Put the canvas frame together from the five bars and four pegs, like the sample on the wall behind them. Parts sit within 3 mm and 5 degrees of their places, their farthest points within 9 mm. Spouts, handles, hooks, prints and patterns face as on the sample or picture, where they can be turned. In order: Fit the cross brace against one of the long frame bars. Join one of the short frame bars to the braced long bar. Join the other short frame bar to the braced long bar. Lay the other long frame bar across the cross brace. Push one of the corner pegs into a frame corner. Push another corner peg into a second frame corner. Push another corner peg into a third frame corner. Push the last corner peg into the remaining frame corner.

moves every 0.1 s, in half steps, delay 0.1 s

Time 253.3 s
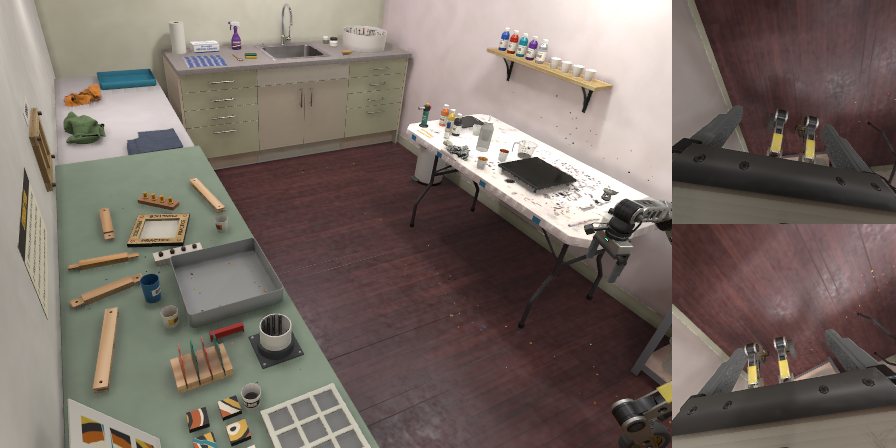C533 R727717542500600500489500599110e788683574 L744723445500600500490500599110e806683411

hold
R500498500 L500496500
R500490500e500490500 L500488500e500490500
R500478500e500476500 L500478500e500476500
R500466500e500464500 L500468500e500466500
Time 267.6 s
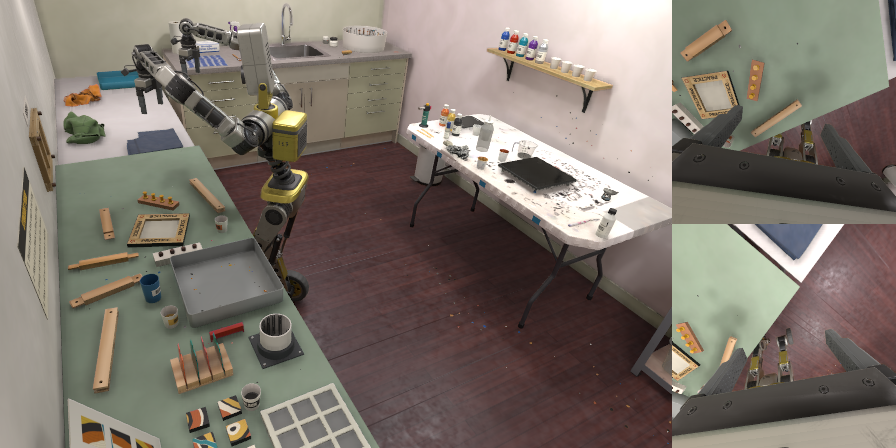C533 R339666809500600500522500598110e406632820 L324672712500600500522500598110e371632660

B510500504
B510500505
B509500504
B509500504
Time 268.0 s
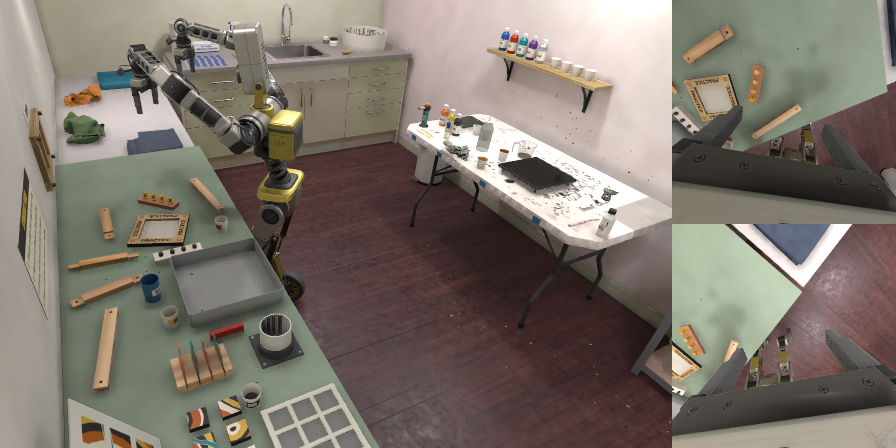C533 R333666808500600500520500598110e401632820 L320672711500600500521500598110e368632660

B509500504
B508500503
B507500503
B507500503
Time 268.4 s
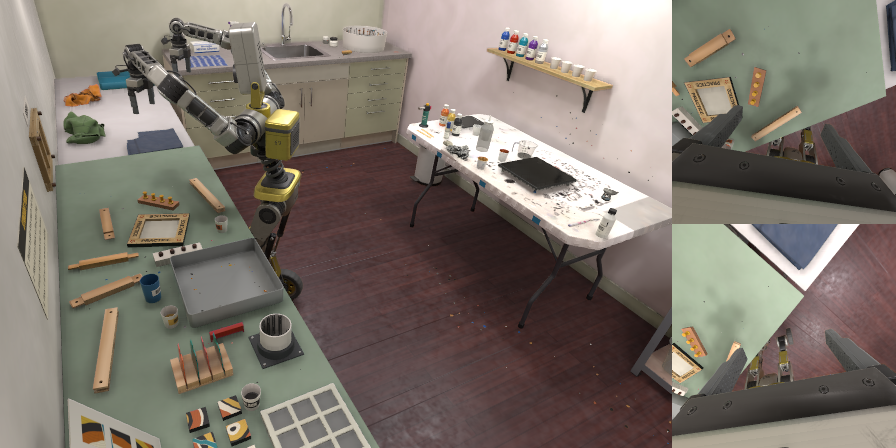C533 R329666808500600500519500598110e396632820 L316672711500600500520500598110e365632660

B506500503
B505500502
B504500502
B503500501
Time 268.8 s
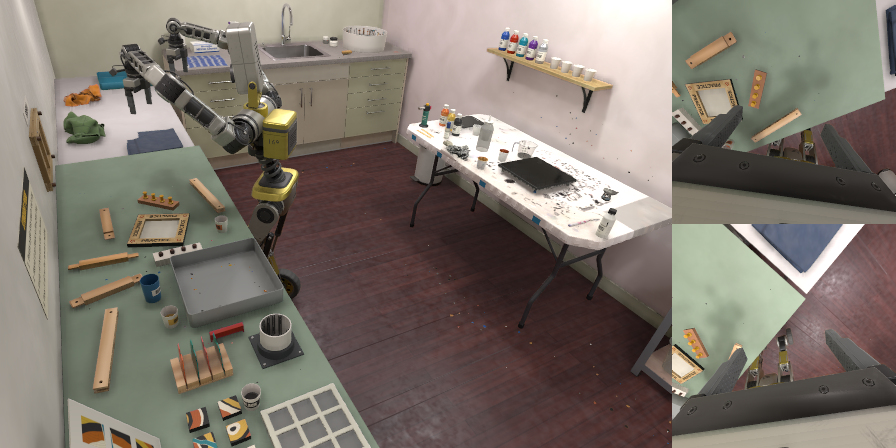C533 R326666807500600500519500598110e393632820 L314672710500600500519500598110e363632660

B503500501
hold
hold
hold
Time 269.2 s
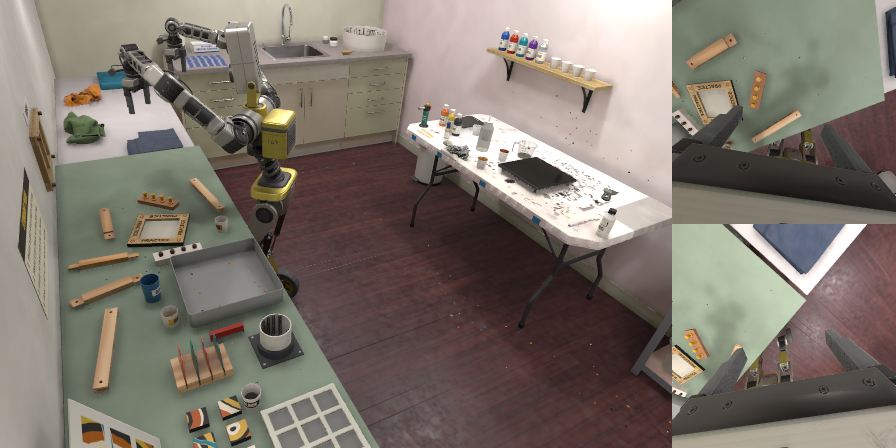C533 R324666807500600500518500598110e392632820 L313672710500600500519500598110e363632660

hold
hold
hold
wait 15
R500512498500502500460 L500512498500498500460
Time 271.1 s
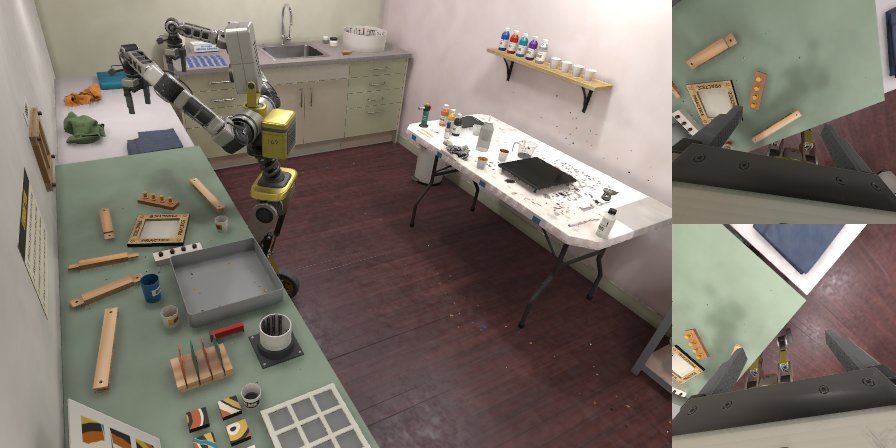C533 R325666807500600500518500598110e392632820 L313672710500600500519500598110e363632660

R501530496500504500460e500516522 L501528494500496500460
R503556493500508500460 L500554486500494500460
R504580487500514500500 L499576480500492500476
R510600476500518500500e504528538 L501596465500490500500e487540445
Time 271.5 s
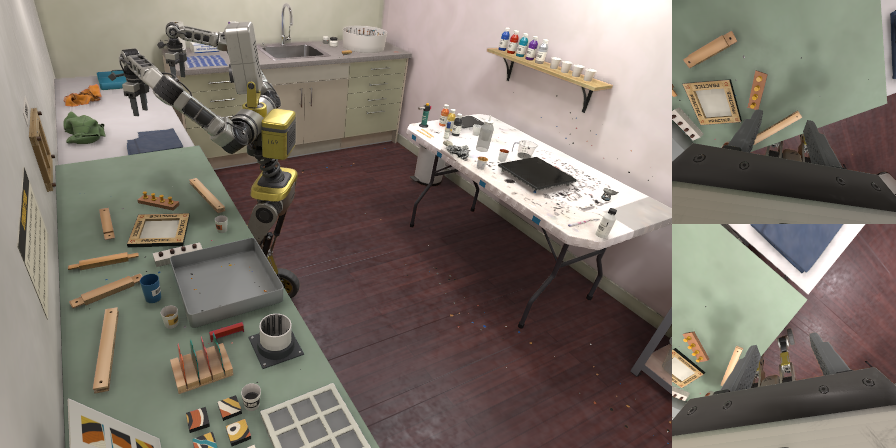C533 R325675806500600500523500597052e393636826 L313680708500600500515500599046e362635654

R514612463500520500500 L500604451500488500500e488550435
R520610450500520500500 L502602437500486500500e492560428
R525604439500520500500 L502594425500484500500e504560424
R531594426498522500500 L502584411500484500500e512566421
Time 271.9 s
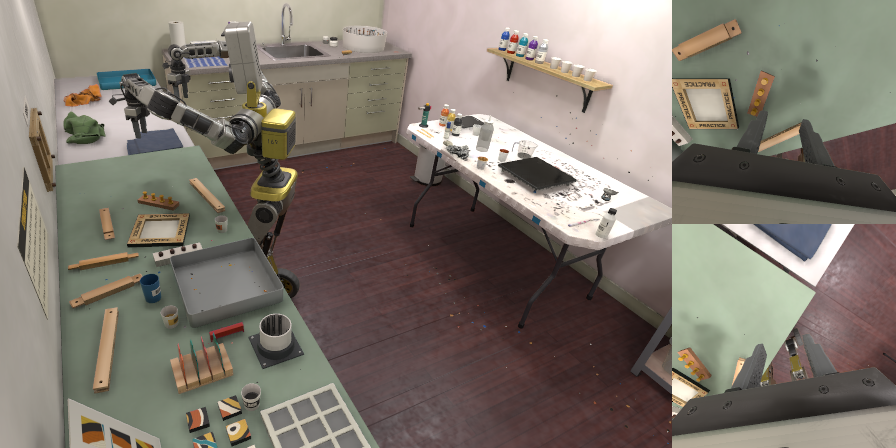C533 R329699797500600501537499593052e392640830 L313702696500600500506500600046e360647639

R533586418498522500500 L502572402500486500500e524564421
R536574409500522500500 L503560394500486500500e534568422
R541562400500522500500 L502548388500486500500
R544552396498520500500 L501538382500488500500
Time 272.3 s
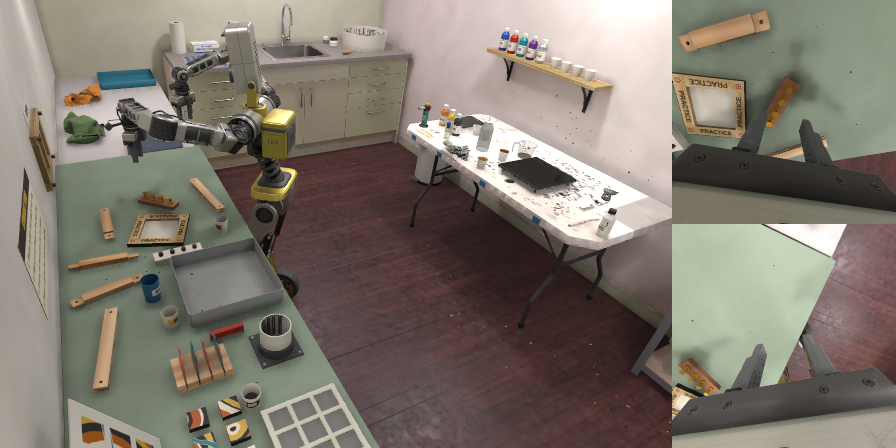C533 R336716779500600501552499586052e386639823 L314717675500600500494500600046e367661623

R544546394498518500500 L503534382500488500500
R543542392500518500500 L503530382498486500500
R545542389500520500500 L501530380498486500500
R545542389498520500500e471494405 L503530380500488500500
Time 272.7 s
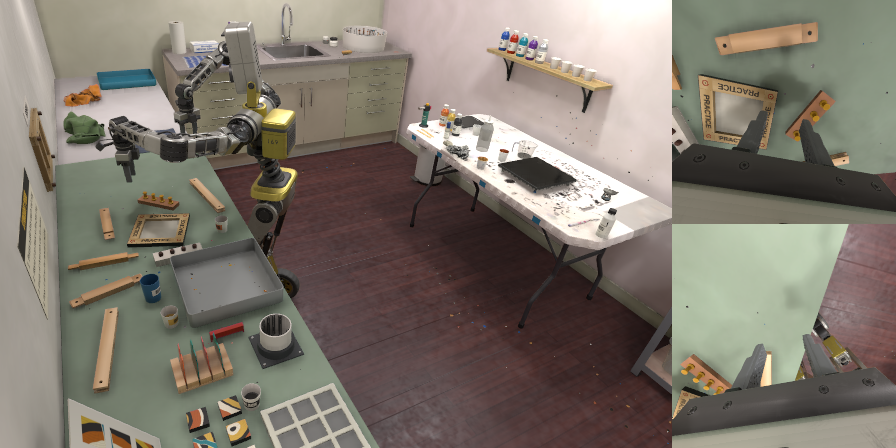C533 R346727755500600501563499578052e379638807 L314724649500600500485500599046e378672612

R543542392498520500500e476498399 L503530380500488500500
R543540392500520500500e481504394 L503530380498488500500
R544540394498518500500e487512393 L501530382498488500500
R539538405498516500500e491516406 L501530382500488500500
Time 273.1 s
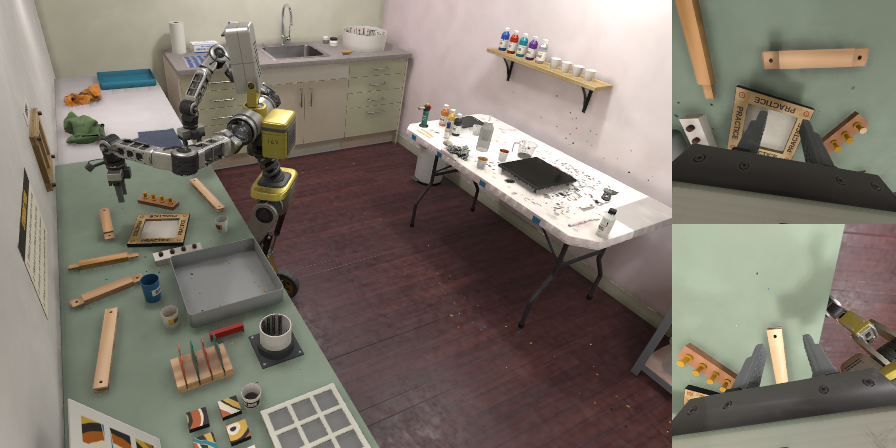C533 R356736732500600501574499567052e374639784 L315731623500600500476499597046e386679607

R532532420498514500500e485530432 L503530380498486500500
R523522442498510500500e482536464 L503530382498486500500
R513514466500506500500e483532484 L502530384498488500500
R506506485e489518496 L500526397498490500500
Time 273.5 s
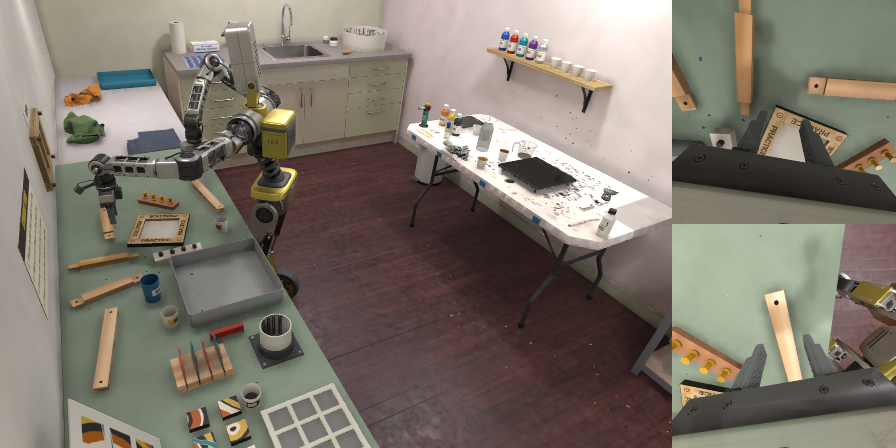C533 R362742716500600500580500560052e371645773 L316738597500600501466499594046e387680607

Re496504501 L500522413498490500500e469500511
L498514439e473506508
L498510464500496500500e481506509
L497504484
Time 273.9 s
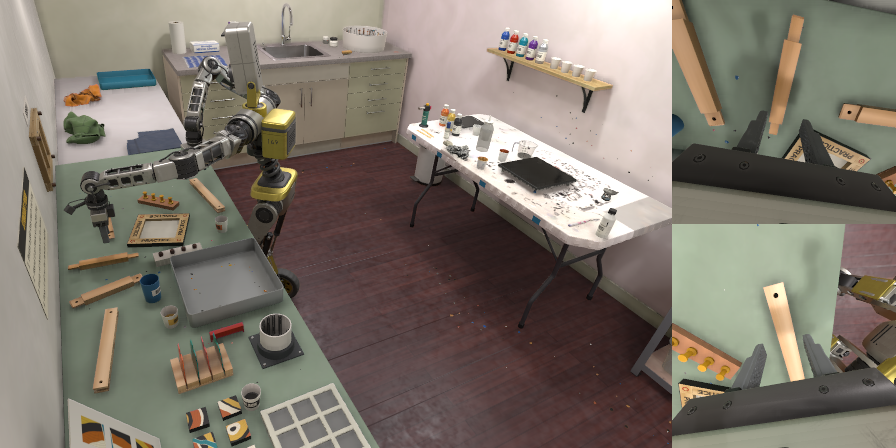C533 R362742715500600500580500560052e371646773 L316742580500600500461500592046e382681609

hold
hold
hold
hold
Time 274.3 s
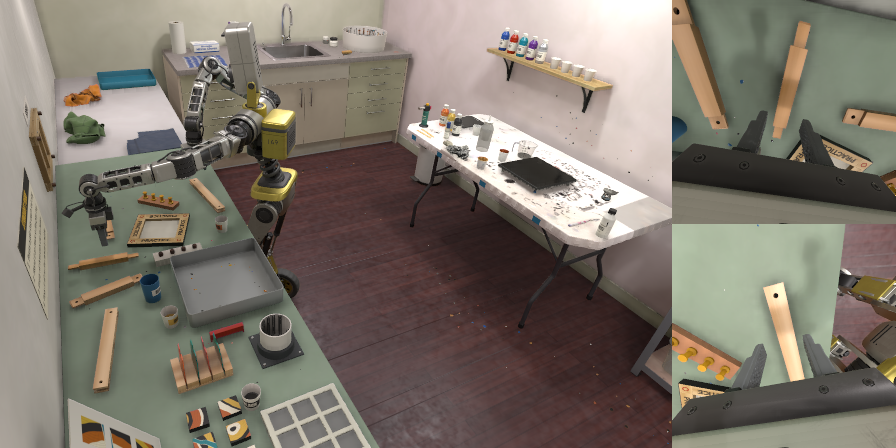C533 R362742715500600500580500560052e371646773 L316742579500600500460500592046e381681610

R500514500e490514504 L505508503
R500532498e479534505 L511518508
R502558498498500498500e466562505 L522536513
R504580497e462584506 L531552515
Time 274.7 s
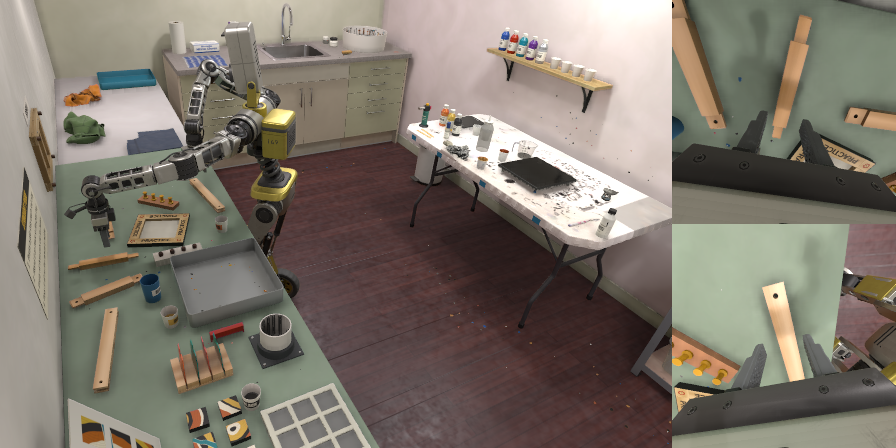C533 R362749715500600500580500560052e366653774 L319746580500600500460500592046e385682608

R502580500e466588505 L529566516
R500568500e475578508 L522570513
R500548500e485558505 L513562508500500500500
R500532500e492538501 L504548501
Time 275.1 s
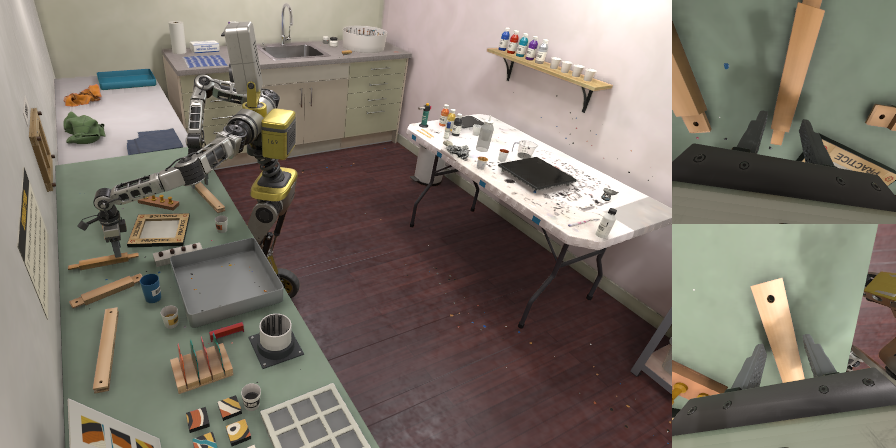C533 R363764715501600499580500560052e361670776 L324761583500600500460500592046e389685606

R500514500e496518503 L500534500
R500506500 L500524500
L500512500
hold
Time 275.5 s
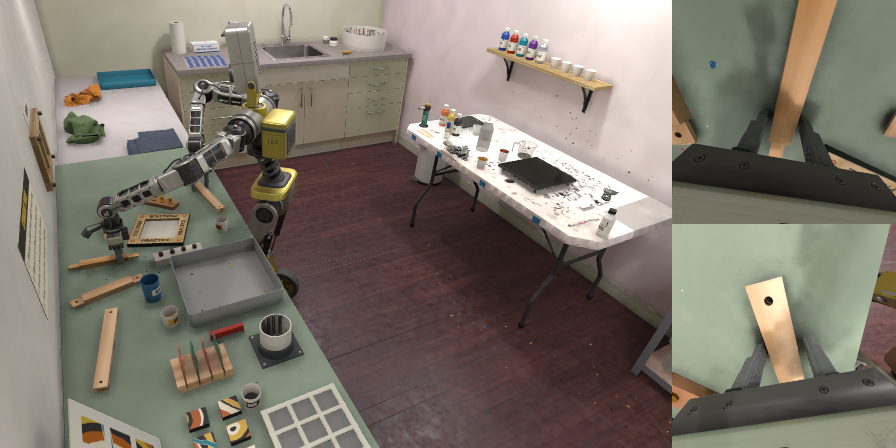C533 R363766715500600499580500560052e360672776 L324766583500600500460500592046e386685607

hold
R500498500500500500460 L500498500500500500460
R500498500500500500460 L500498500500500500460
R500500500500500500460 L500500500500500500469
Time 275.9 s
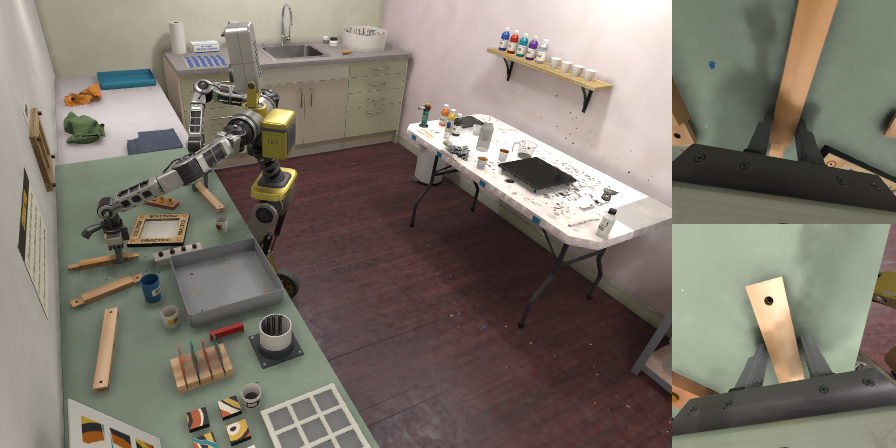C533 R363766715500600499580500560035e360672776 L324766583500600500460500592029e386685607

R500500500500500500490
R500500500500500500490
R500500500500500500490
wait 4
R500492500
R500482500e498502512
R500472500e497506519
R498462502e499494518
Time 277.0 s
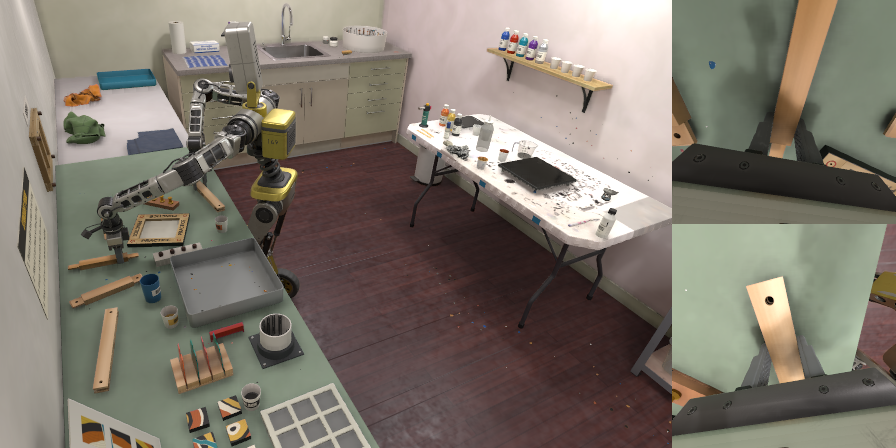C533 R363763715500600500580500560035e360673778 L323766583500600500460500592029e386685607

R490444512500498500500
R478432526500492500500
R456438554500484500500
R435452577500474500500
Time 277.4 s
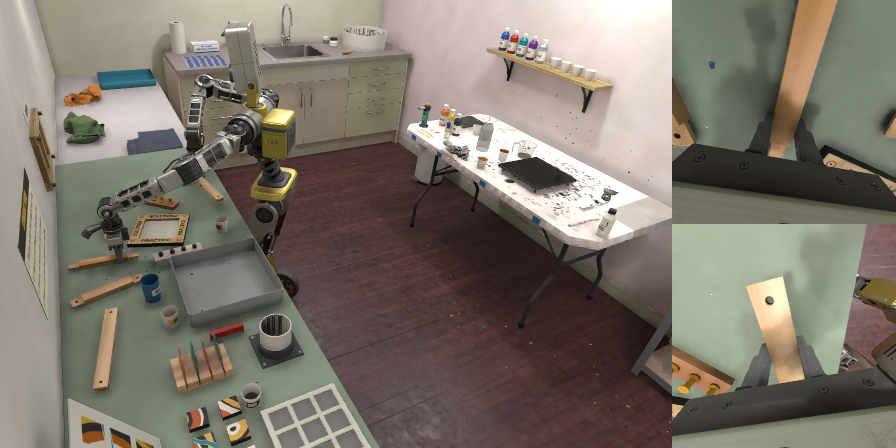C533 R359751719500600499577500564035e361666787 L323766583500600500460500592029e386685607

R423474589500466498500
R418492594500462498500
R419500598500460500500
R419502598500460500500
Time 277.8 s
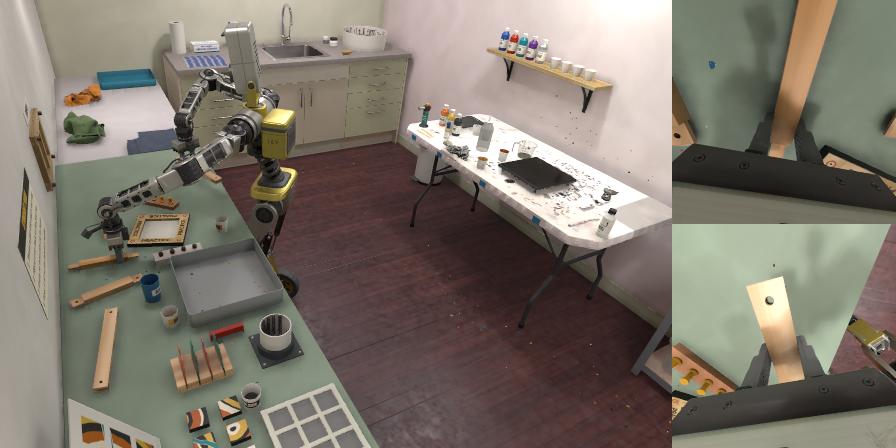C533 R342746738501600499559500581035e363668806 L323766583500600500460500592029e386685607

R418504596500460500500
R420510594500464500500
R434538580500474500500
R449566561500486502500e500538512
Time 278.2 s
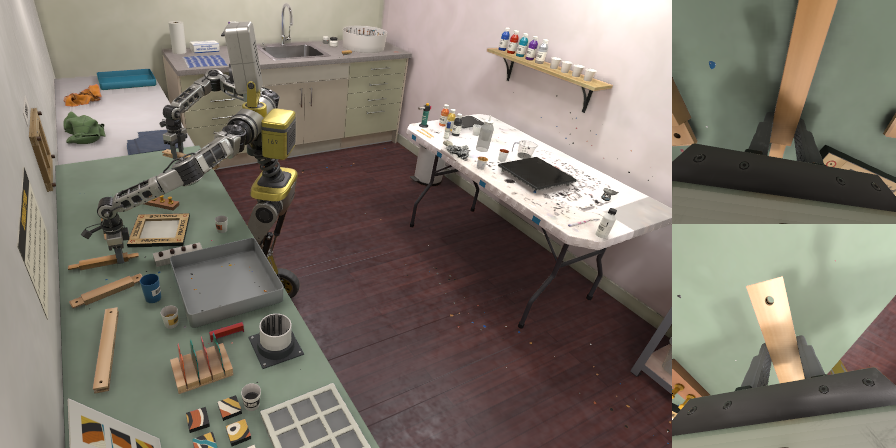C533 R325748759501600499535500594035e365674816 L323766583500600500460500592029e386685607

R471578533
R489570510
R500550498
R502528498
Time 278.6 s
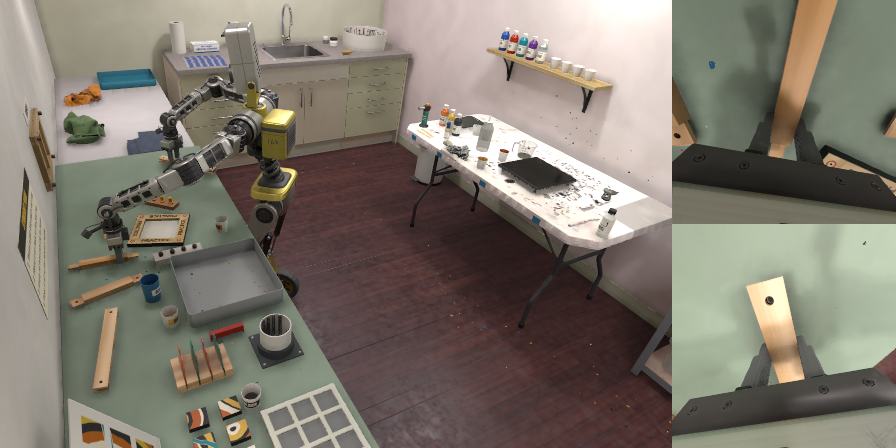C533 R320764765501600499531500595035e364682815 L323766583500600500460500592029e387685607

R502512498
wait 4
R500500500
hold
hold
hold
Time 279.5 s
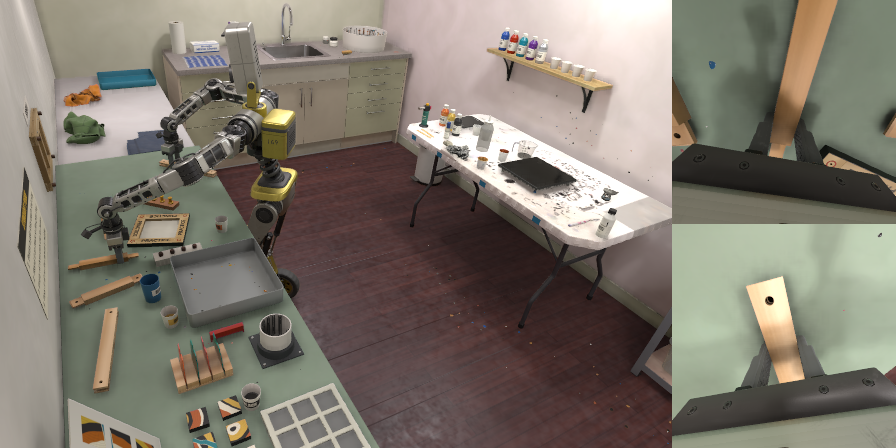C533 R320766765501600499531500595035e364683815 L323766583500600500460500592029e387685607

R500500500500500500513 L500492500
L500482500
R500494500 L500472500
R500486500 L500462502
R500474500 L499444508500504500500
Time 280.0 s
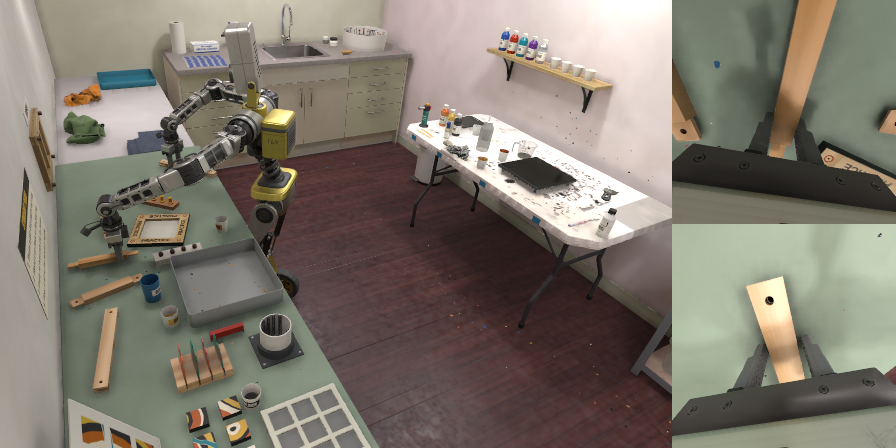C533 R320765765501600499531500595048e364682815 L324762583500600500460500592030e389685606

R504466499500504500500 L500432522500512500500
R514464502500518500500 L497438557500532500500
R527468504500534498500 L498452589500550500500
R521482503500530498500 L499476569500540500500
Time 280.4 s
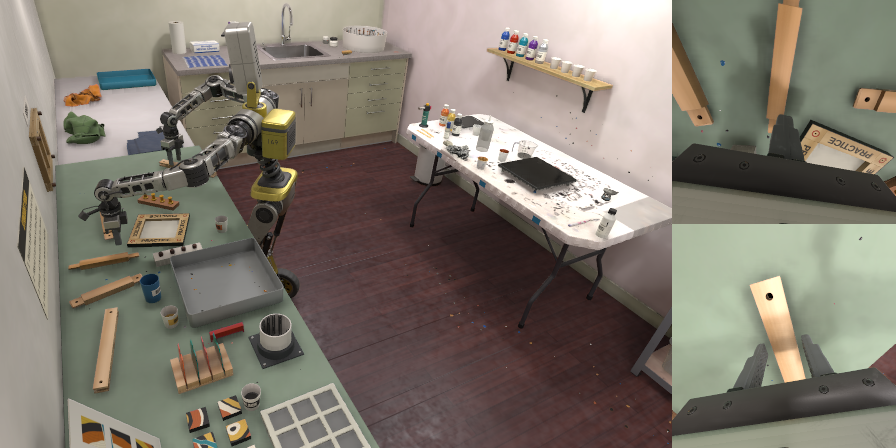C533 R322758765500600500540500592048e366677818 L323749592500600500476500597000e394685605

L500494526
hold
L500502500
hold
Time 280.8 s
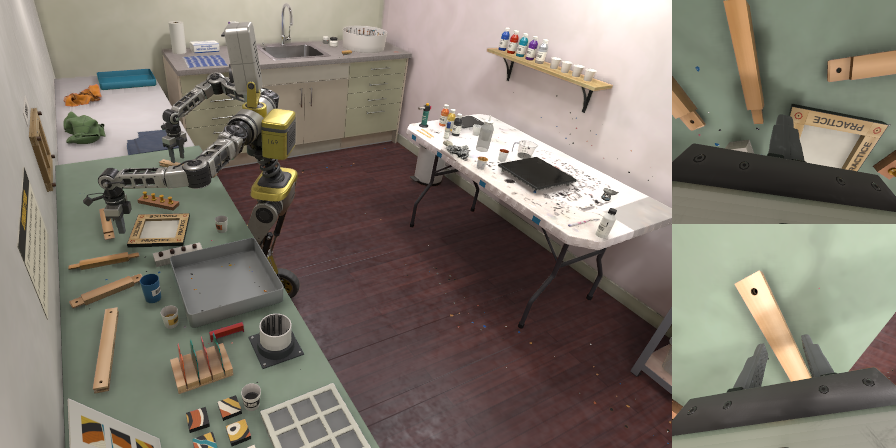C533 R324757766501600499548500588048e366677818 L323747598500600500488500599000e395685605

L500500498500498500540
L500506488500494500540
L502512477500488500536
L503520459500476500500
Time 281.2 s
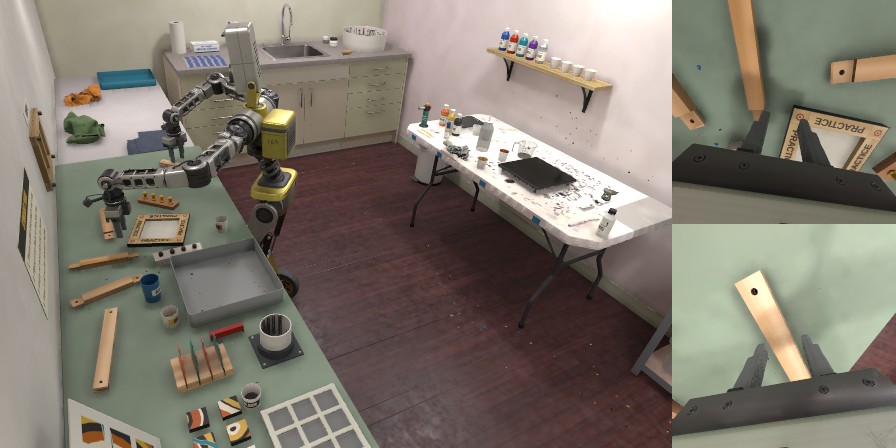C533 R324757766501600499548500588048e366677818 L323748596500600500484500599046e395685605

L505532442500468500500
L505548442500468500500
L503558455500474500500
L502556475500484500500
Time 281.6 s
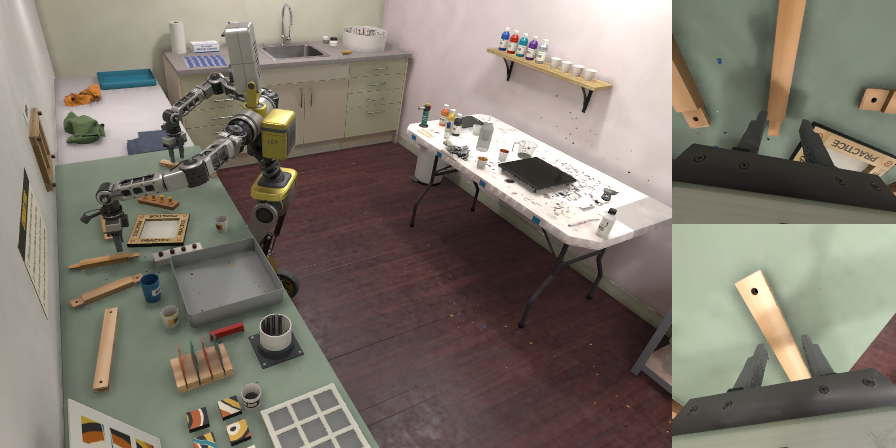C533 R324757766501600499548500588048e366677818 L324757584500600500462500593046e391685606

L501546492
L500534498
L500524500
L500512500
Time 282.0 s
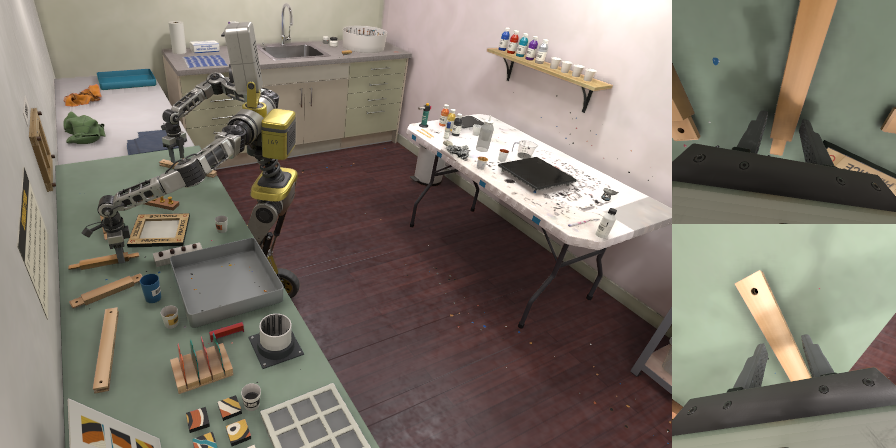C533 R324757766501600499548500588048e366677818 L324765583500600500460500592046e388686607

hold
hold
L498498500500500500460
L500500500500500500460
L500500500500500500466
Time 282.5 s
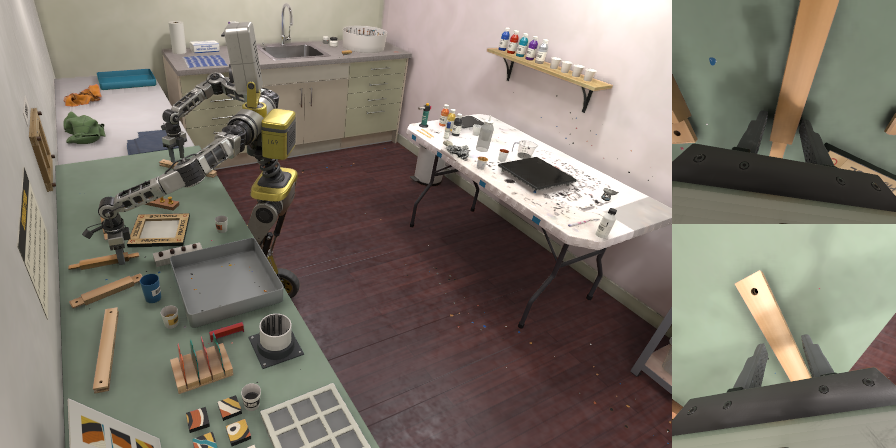C533 R324757766501600499548500588048e366677818 L324766583500600500460500592029e388686607

hold
hold
hold
R502500500500508500522 L500492500
R506498501500518500500 L500482500
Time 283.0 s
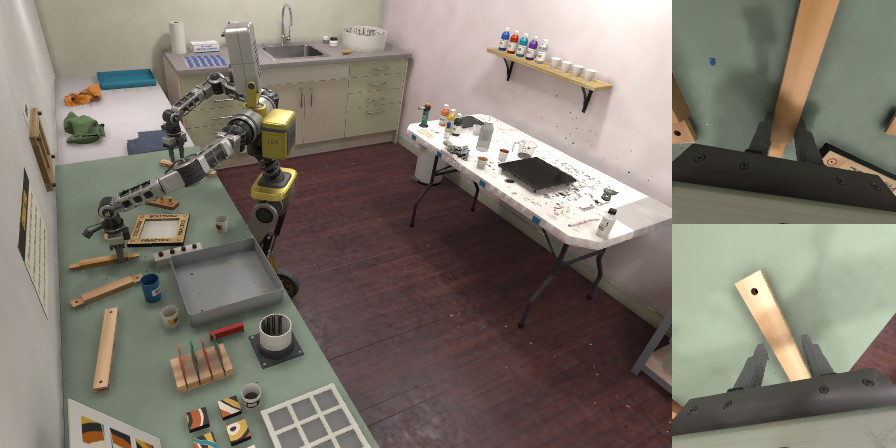C533 R324757766501600499550500587051e366677818 L324765583500600500460500592029e388686607

R511498502500534500500 L500472502
R515498504500548500500 L500462502500502500500
R519498503500562500500 L499444508500506500500
R521498503500574502500 L500432522500512500500
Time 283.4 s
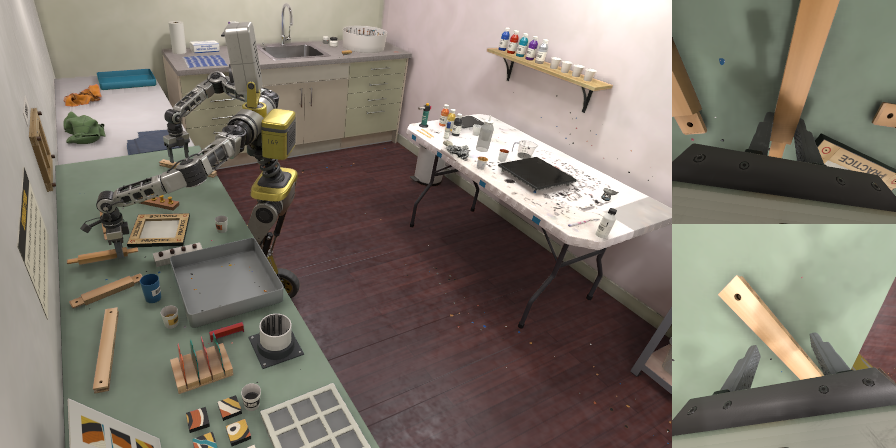C533 R327756766501600499576500565070e367675820 L324757584500600500462500592029e391685606

R525498504500578500500 L499438557500530500500
R525498504500580500500e507482507 L497452592500550500500
R523498504502580500500e507478505 L496474612500562500500
R525500502502578500500 L495492618500568500500
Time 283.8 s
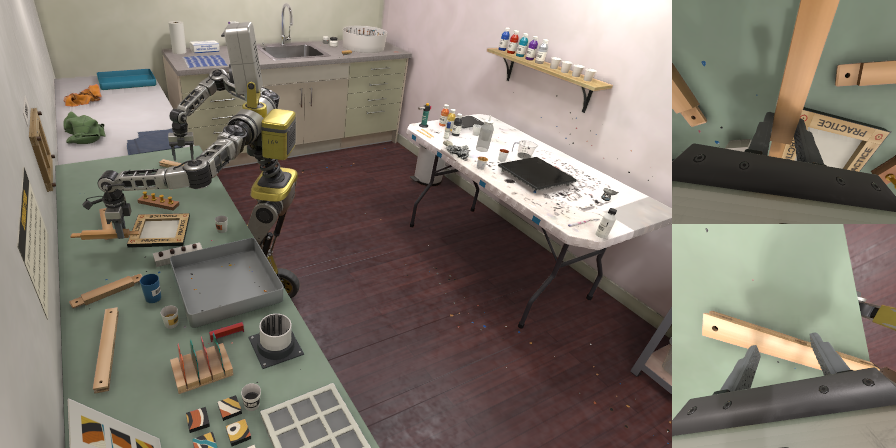C533 R332756767500600500599500511070e369672822 L324746601500600500494500600029e396686604

R527502502500568500500 L495500622500570500500
R527508504500556500500 L496500624502570498500
R523510504500534500500 L496500624502568498500
R519512503500514500500 L493500623502568500500
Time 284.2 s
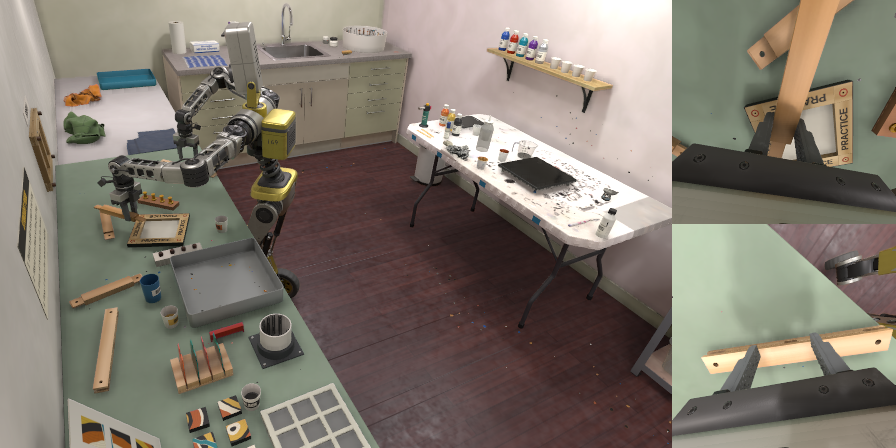C533 R338757768499600500596501471070e370670824 L323746628500600500545500589029e391684606

R512508502500504498500 L495500622502568500500e451484520
L495500622500568500500e441478526
R500502500500500500500 L495500622500568502500e434476533
L495500622502568500500
